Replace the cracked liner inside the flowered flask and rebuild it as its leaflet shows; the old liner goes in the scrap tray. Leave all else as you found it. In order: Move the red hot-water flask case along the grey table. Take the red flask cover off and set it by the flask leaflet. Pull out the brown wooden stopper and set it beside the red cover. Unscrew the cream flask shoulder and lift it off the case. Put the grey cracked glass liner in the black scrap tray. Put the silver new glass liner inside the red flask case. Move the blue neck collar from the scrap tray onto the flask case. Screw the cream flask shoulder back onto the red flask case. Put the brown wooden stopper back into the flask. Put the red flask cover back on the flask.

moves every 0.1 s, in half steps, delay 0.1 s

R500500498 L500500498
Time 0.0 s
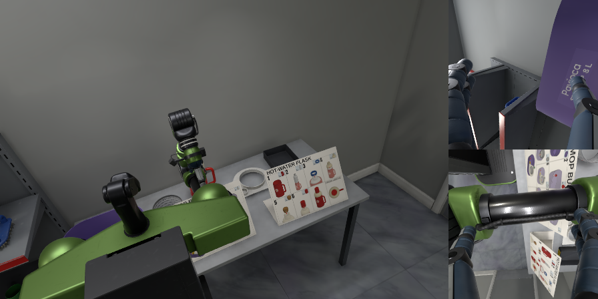C537 R454674440500600500463500593126t500425646i512574647m488574647e436698485 L347769411471437573477578558126t500575646i512426647m488426647e395749290

R500496498 L500496498
R500488498e500488500 L500488498e500488500
R501476496e500476500 L500476498e500476500
R501462496e500462500 L500462498e500462500
R501450496e500450500 L500450498e500454500
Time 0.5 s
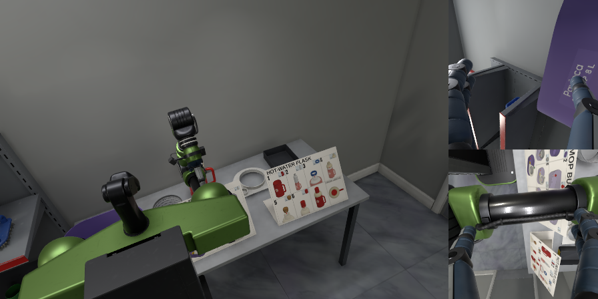C537 R454671440500600500463500593126t500425646i512574647m488574647e436695485 L346766411471438573477578558126t500575646i512426647m488426647e395745290

R500438498e500438502 L500438498e501446496
R500436498e500436502 L500438498e501444496
R500440498e500442500 L500440498e500446498
R503448497e500450500 L500448498e500448500
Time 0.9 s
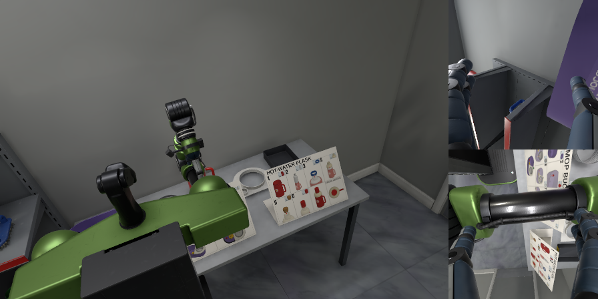C537 R454661440500600500463500593126t500425646i512574647m488574647e436684485 L346757411471438573477578558126t500575646i512426647m488426647e395736290

R503450497e500450500 L500448498e500448502
R502448499e500450500 L500448498e500448502
R500446498e500446500 L500444498e500446500
R500444498e500446500 L500444498e500446500
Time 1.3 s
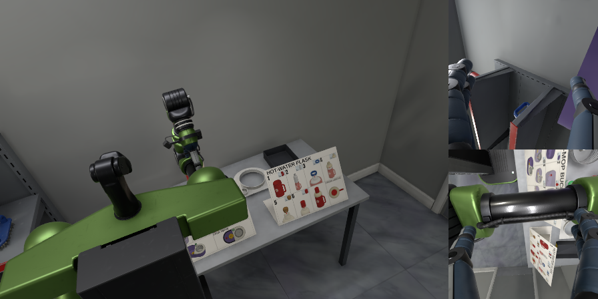C537 R455654439500600500463500593126t500425646i512574647m488574647e436678485 L346749411471438573477578558126t500575646i512426647m488426647e395730290

R501446496e500448500 L500446498e500446500
R501446496e500448500 L500446498e500448502
R500448498e500448500 L500446498e500448500
R500446498e500448500 L500446498e500448500
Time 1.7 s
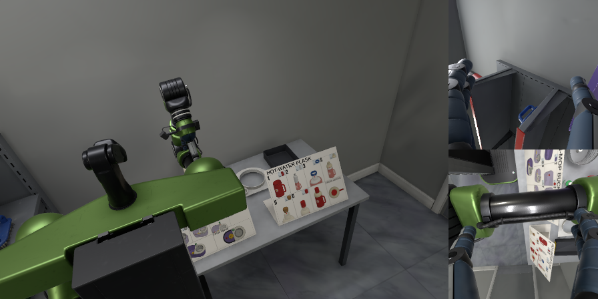C537 R455644439500600500463500593126t500425646i512574647m488574647e436666485 L346739411471438573477578558126t500575646i512426647m488426647e395718290

R500448498e500448500 L500448498e500448500
R501446496e500446500 L500448498e500448500
R501448496e500448500 L500448498e500448500
R501448496e500448500 L500448498e500448500
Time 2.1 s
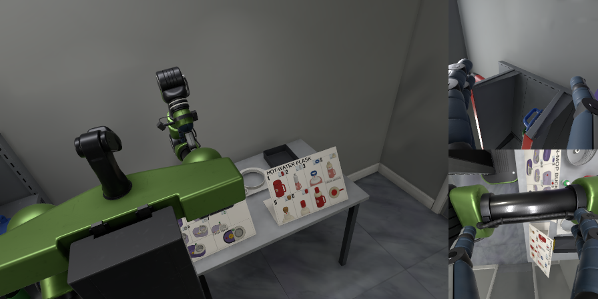C537 R454635440500600500463500593126t500425646i512574647m488574647e436658485 L346730411471438573477578558126t500575646i512426647m488426647e395710290

R500450498e500450500 L500448498e500448500
R500452498e500454500 L500452498e500450502
R500460498e500460498 L500460498e497452503
R501470496 L500470498e497464503
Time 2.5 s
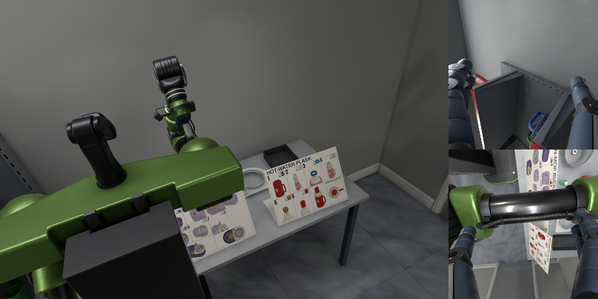C537 R454626440500600500463500593126t500425646i512574647m488574647e436650485 L346721411471438573477578558126t500575646i512426647m488426647e395701290

hold
hold
hold
R502498499
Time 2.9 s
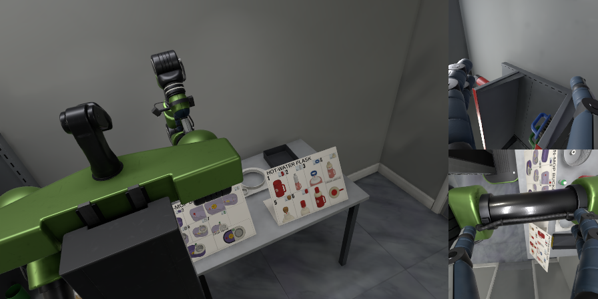C537 R454624439500600500463500593126t500425646i512574647m488574647e436648485 L346719411471438573477578558126t500575646i512426647m488426647e394699290

B503504497
B512512488
B524523477
B533532469
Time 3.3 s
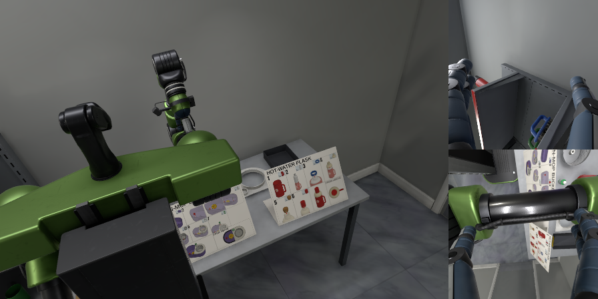C537 R454624440500600500465500594126t500425646i512574647m488574647e436648486 L345718414473437573478578559126t500575646i512426647m488426647e391699292

B537537466
B536536467
B530530471
L509496495 B520521480
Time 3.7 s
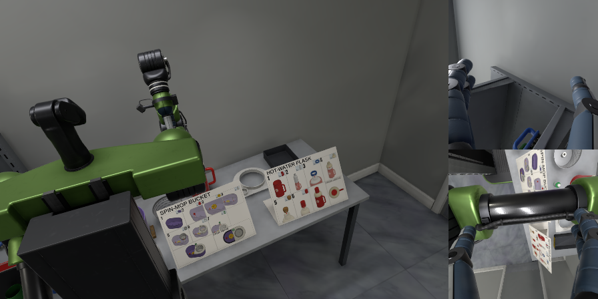C537 R439624448501600499474501597126t500425646i512574647m488574647e429648493 L328719432480438576484578560126t500575646i512426647m488426647e366699304

B509509491
hold
hold
hold
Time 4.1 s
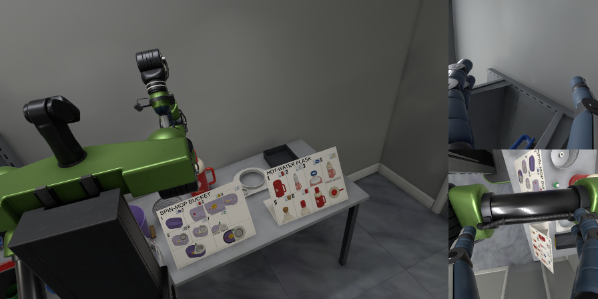C537 R439624448500600500477500597126t500425646i512574647m488574647e428647497 L327719436482437576486578561126t500575646i512426647m488426647e357698309

hold
hold
hold
hold
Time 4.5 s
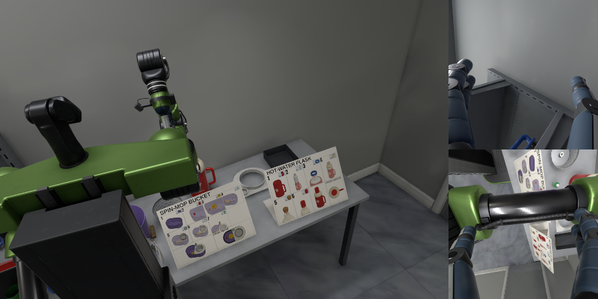C537 R438624449500600500477500597126t500425646i512574647m488574647e427648496 L327719436482438576486578561126t500575646i512426647m488426647e357699309

hold
hold
hold
hold
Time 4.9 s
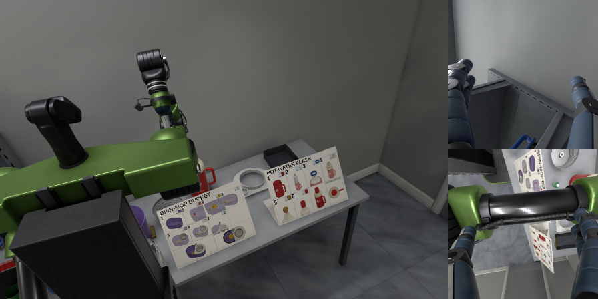C537 R438624448500600500477500597126t500425646i512574647m488574647e427648496 L327719436482437576486578561126t500575646i512426647m488426647e357698309

hold
R517472492488508497500 L500488520502502498500
R536444484475514491500 L501474546503506494500
R555414475461522488500 L507458585505514486500
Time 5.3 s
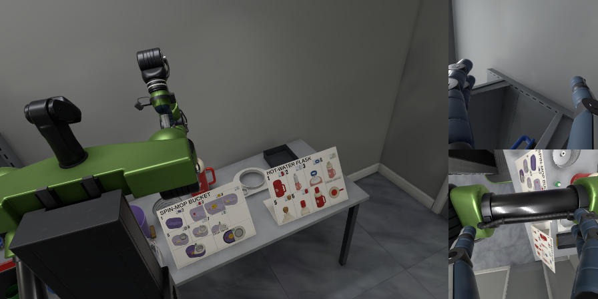C537 R440620447502600494480506598126t500425646i512574647m488574647e431646497 L327717439482437576487578562126t500575646i512426647m488426647e355700310

R563398472453526485500 L516450616504520478500
R570380467445530484500 L532452640501526470500
R572364465439532484500 L549462650496534463500
R574352463435532485500 L569478650490538459500
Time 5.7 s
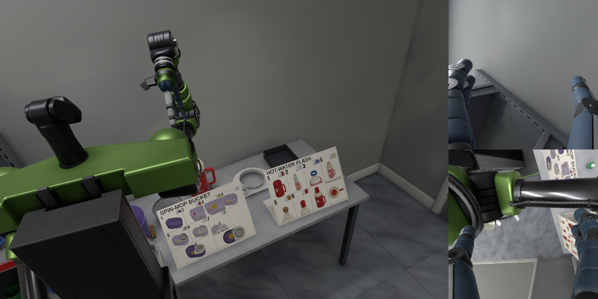C537 R450604443506595469495532595126t500425646i512574647m488574647e442641499 L330711458483438576504577564126t500575646i512426647m488426647e347709318

R574346465433530487500 L582496645484542456500
R572344469431526489500 L594514638479544454500
R571344475428524493500 L603526633475546453500
R570344483428522495500 L610536626469546455500
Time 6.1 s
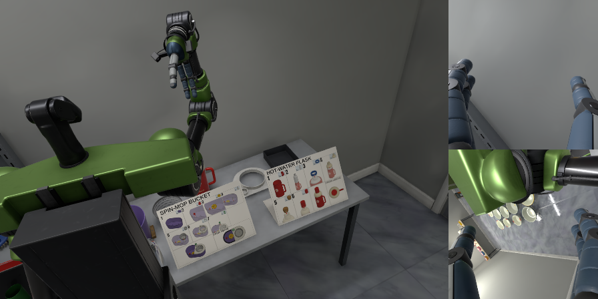C537 R464575436503572431515568571126t500425646i512574647m488574647e466632497 L345711486488450586542576550126t500575646i512426647m488426647e338725343

R573344493428520497500 L610546620466546456500
R576346502428516499500 L613554614462544458500
R581350510426512500500 L613560608458544457500
R586356523425508502500 L616566600454542459500
